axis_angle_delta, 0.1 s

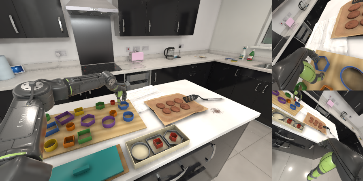R 449 -230 1197, 0 0 -100, 76 65 0, 96, tips 15 -12 123, 21 106 124, 4 106 125, -13 107 122, -28 104 102. L 601 462 1031, 0 -1 -100, -98 -20 0, 43, tips 15 -18 125, 24 -76 125, 7 -76 125, -10 -40 66, -21 -39 60. Base. Camera 102 48 1441, 76 46 -46, 52 -86 0

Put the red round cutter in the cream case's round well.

right position: 0.0 0.0 0.0; thumb: 0.0 0.0 0.0
left position: 0.8 5.2 -0.2; rotation: -0.02 0.01 1.00 6.8; gripper: 4.3; thumb: 0.0 0.0 0.0; index: 0.0 0.0 0.0; middle: 0.0 0.0 0.0; ring: 0.0 0.0 -0.1; little: 0.0 0.0 0.0
base: 0.0 0.0 0.0
